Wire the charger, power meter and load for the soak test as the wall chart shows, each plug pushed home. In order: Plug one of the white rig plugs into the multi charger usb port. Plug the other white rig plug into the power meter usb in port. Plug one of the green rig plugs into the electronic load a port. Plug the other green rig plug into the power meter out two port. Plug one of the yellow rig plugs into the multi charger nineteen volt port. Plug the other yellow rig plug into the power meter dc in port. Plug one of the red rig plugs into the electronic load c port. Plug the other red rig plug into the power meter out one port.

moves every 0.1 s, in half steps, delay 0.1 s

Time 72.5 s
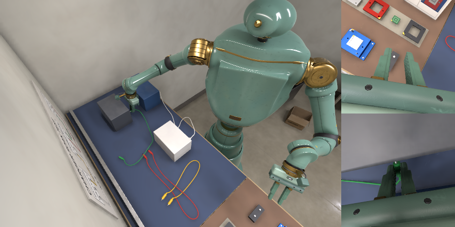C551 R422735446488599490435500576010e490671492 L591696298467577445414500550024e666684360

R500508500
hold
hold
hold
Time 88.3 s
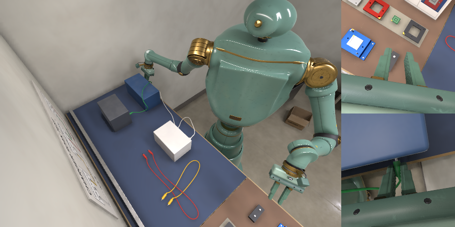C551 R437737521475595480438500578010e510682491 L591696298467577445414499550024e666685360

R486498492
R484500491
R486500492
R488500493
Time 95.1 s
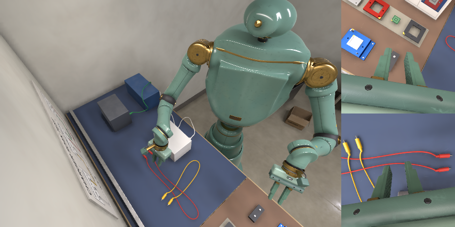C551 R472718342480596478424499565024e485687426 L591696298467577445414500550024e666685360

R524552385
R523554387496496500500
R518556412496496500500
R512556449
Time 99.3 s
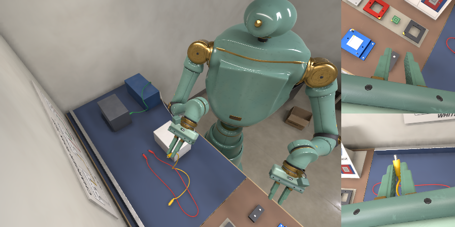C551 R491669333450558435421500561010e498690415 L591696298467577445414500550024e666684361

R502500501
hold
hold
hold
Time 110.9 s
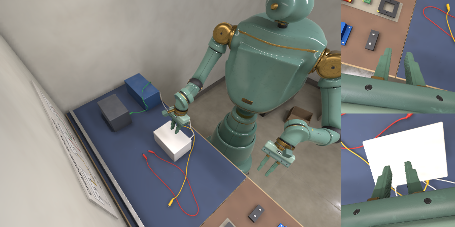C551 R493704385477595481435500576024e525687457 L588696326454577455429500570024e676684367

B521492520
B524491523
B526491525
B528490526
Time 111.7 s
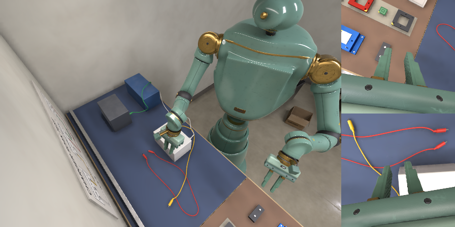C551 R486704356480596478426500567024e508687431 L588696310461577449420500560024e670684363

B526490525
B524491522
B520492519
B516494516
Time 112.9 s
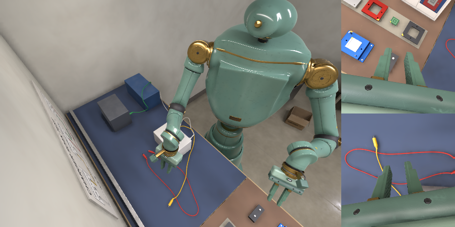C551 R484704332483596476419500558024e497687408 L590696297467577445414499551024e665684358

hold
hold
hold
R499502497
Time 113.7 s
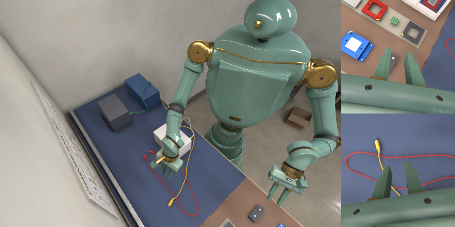C551 R485710326483596477419500558024e496686407 L590696297467577445414500551024e665684358

R510590410
R507590415
R506578444
R503566470496500503500
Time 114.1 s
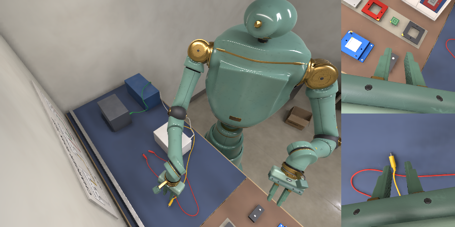C551 R486729308483596477419500559024e498679395 L590696297467577445414500551024e665684358

R501538489
hold
R502500501498500499500
hold
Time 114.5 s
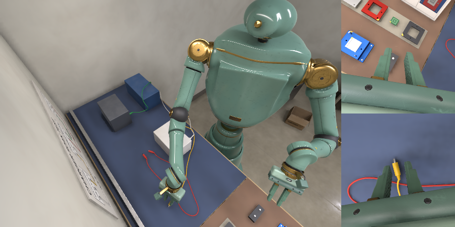C551 R486736305482595476419500559024e500677391 L590696297467577445414500551024e665684358

R502502501501500498500
R509516500511496492500
R517530502518492487500
R514536503515494490500
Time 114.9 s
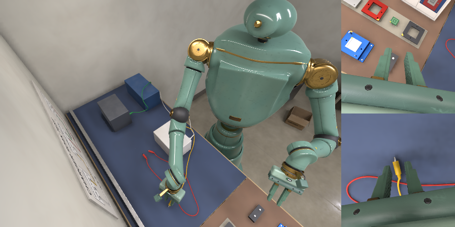C551 R488738306486597480418500557024e501675389 L590696297467577445414500551024e665684358

R505534503
R499520502
R499506502
hold
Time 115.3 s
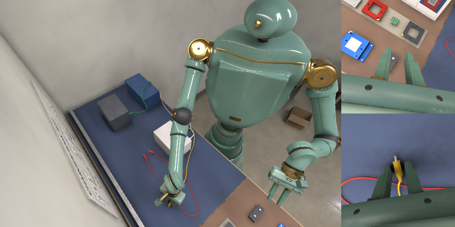C551 R489744306490598484417500555024e504671384 L590696297467577445414500551024e665684358

hold
R500500500500500500476
hold
hold
hold
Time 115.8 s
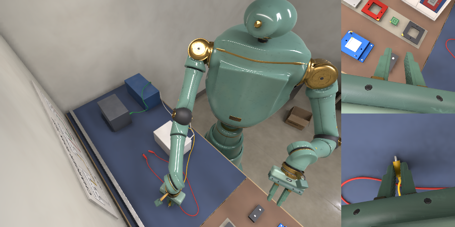C551 R489744306489598484417500555011e504670384 L590696297467577445414500551024e665684358

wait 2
R510478515497498501500
R518454530497494501500
R523436546494484503500e471560578
R526424553490476506500
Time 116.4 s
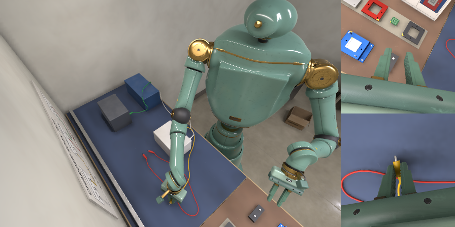C551 R490742307489598483416500555010e502677390 L590696297467577445414499551024e665684358

R529416564487470507500
R529410573485466508500
R526408582483464507500
R520410593481462506500
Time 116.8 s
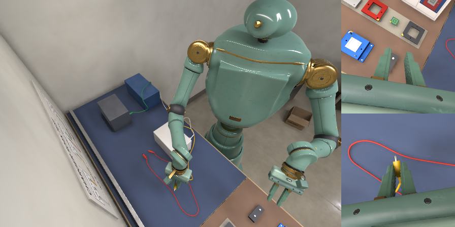C551 R496723321489595470407500536010e496687409 L590696297467577445414499551024e665684358

R514420596482462504500
R507426600483464502500
R504438589487470500500
R503452570491476500500
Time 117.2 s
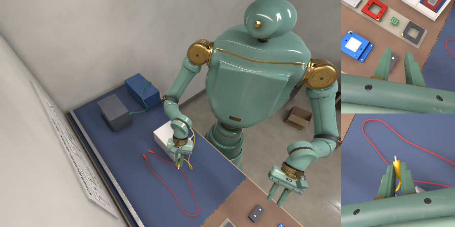C551 R499705342496589455400500510010e487689430 L590696297467577445414499551024e665684358

R504470543493484501500
R501486519
R501496503500498500500
hold
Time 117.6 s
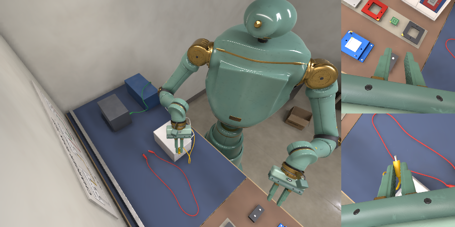C551 R500698352501586450400500498010e482687440 L590696297467577445414499551024e665684358

R500500500
hold
hold
B496501497
B487505488
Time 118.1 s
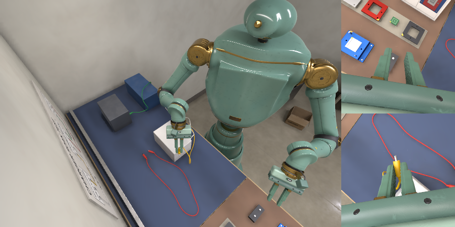C551 R500698352501587450400500498010e482687440 L590696297467577445414500551024e665684358

B475511476
B464515466
B456519458
B452521454
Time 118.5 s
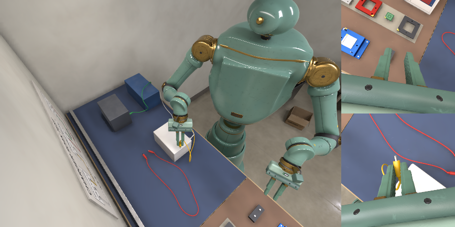C551 R502698365498587450400500504010e490687454 L588696304463577447418500557024e668684361

B451521453
B455519458
B462516465
B471512473
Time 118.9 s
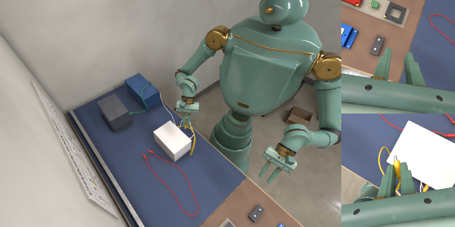C551 R510698392491586450401500517010e509687482 L588696321457577452426500567024e674684366

B485506485
hold
hold
hold
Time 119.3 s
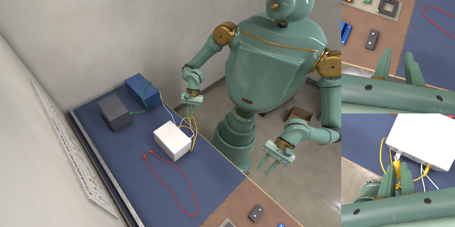C551 R514698402489586451403500522010e518687492 L588696327454576455429500571024e676684368

hold
hold
hold
hold
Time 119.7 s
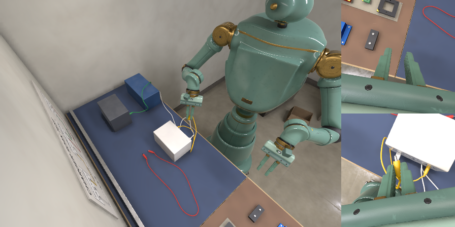C551 R514698402489587451402500522010e518687491 L588696327454577455429500571024e676684368

hold
hold
R499500506
R487508527503506499500
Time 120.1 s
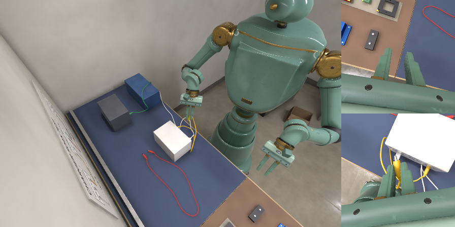C551 R514698401489587451402500522010e518687491 L588696327454577455429500571024e676684368

R476516553503512499500
R465524581505518498500
R457532600505522498500e522478601
R452536608508524498500e534476605
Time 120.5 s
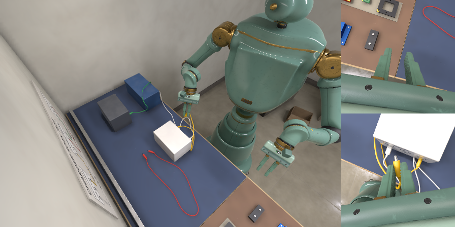C551 R509701411486588454404500530010e518684503 L587696326454577455429499571024e676684368

R449538611508524498500e541472600
R449536611508526498500e548470592
R450536614508526498500e555472582
R450538614508526498500e560476569
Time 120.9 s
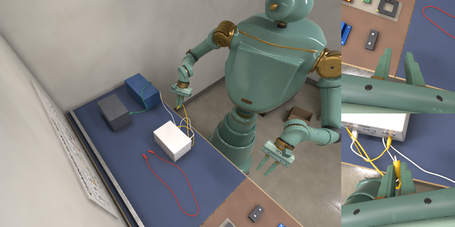C551 R499709434481590461411501546010e527679524 L588696327454577455429499571024e676684368

R449538615508526498500e560480558
R450536614508526498500e557482547
R450538616507526495500e551484537
R451538615507526495500
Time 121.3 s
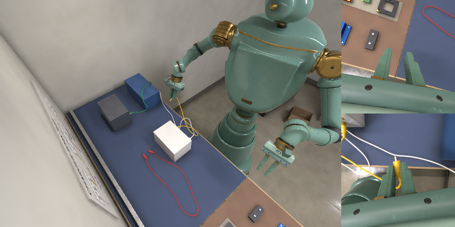C551 R488717458477592470421500561010e539674537 L588696327454577455429499571024e676685368

R450540612506526497500
R452544601506524497500
R456550585505520496500
R466554550504514497500
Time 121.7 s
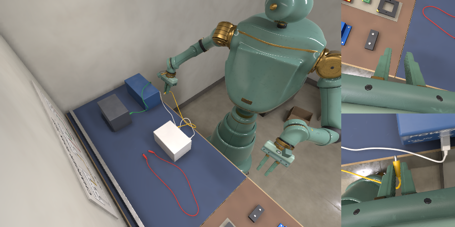C551 R478726482475594478433500575010e546671541 L588696327454577455429499571024e676685368

R477552517e499526477
R489534499
hold
hold
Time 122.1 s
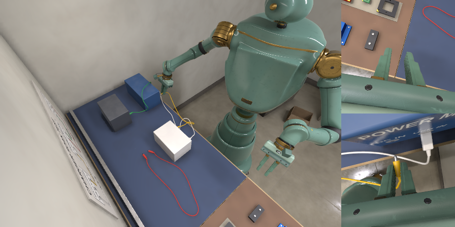C551 R472736488475595481438500578010e546675538 L587696327454577455429500571024e676685368

hold
hold
hold
R489502494
R480506487500498500500
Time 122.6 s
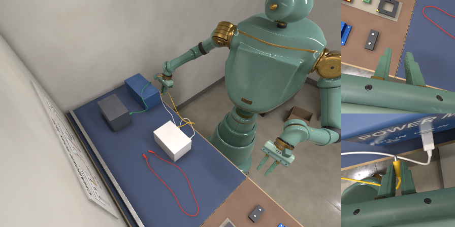C551 R472736488475595481438500578010e546675538 L587696327454577455429500571024e676685368

R476506485
R482504488500498500500
R487500491
R490498490
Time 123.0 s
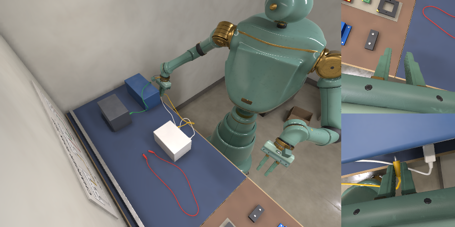C551 R468737485476595481437500578010e541676536 L587696327454577455429500571024e676685368

R489498492
R487502491
R487502491
R485502490
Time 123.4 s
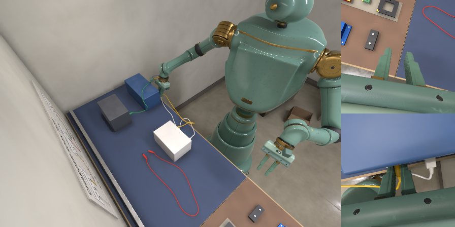C551 R466737484476595481437500577010e539676535 L588696327454577455429499571024e676685368

R487502491
hold
hold
R496500498
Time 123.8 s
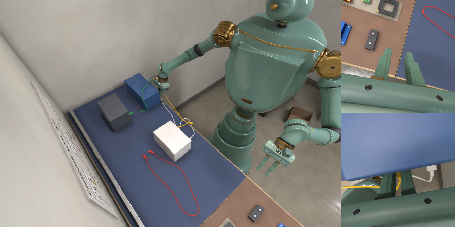C551 R466737483476595481437500577010e538676534 L588696327454577455429499571024e676685368

R501500503
hold
R502500501
hold
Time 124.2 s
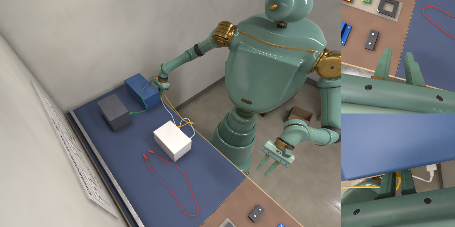C551 R466737483476595480437500577010e538676535 L588696326454577455429500571024e676685368

hold
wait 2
R502500501500500500529
hold
hold
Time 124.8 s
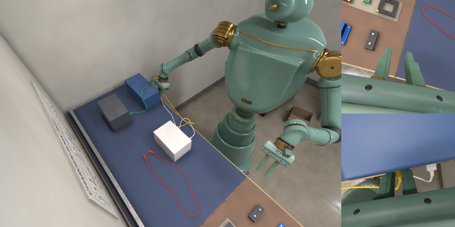C551 R466737483475595480437500578028e539676535 L587696326454577455429500571024e676685368

hold
R500496500
R500476500
R502454501
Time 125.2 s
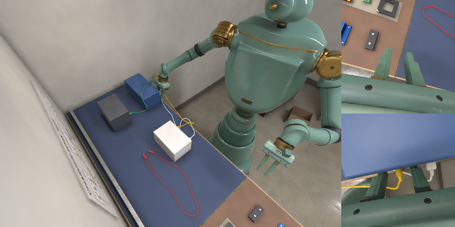C551 R466736483476595480437500578039e539676535 L587696327454577455429500571024e676685368

R508432507
R512416511e500466530
R511404508
R505402503
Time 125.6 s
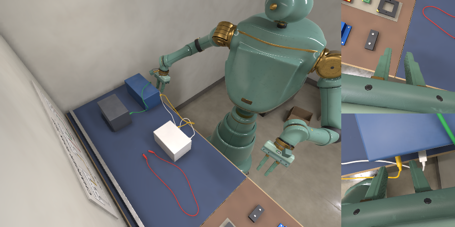C551 R467723484475595481437499578039e538670540 L587696327454577455429500571024e676685368

R501416498
R499438497
R498466499
hold
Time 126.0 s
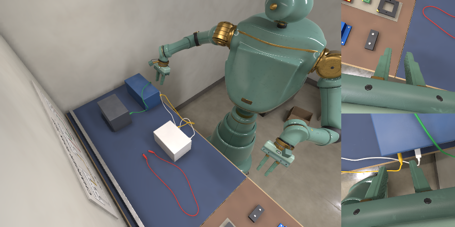C551 R468705485475595481437499578039e535661544 L587696327454577455429500571024e676684368

hold
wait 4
R501498503
hold
hold
